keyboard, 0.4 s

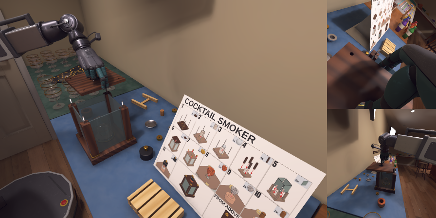R -262 335 694, 1 100 0, 66 -1 -75, 69, tips 15 4 123, 23 87 123, 6 87 123, -8 28 65, -17 31 56. Base. Camera 1457, -1 56 83, 100 2 0

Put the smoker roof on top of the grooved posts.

> a56 r5 s67 e3 x14
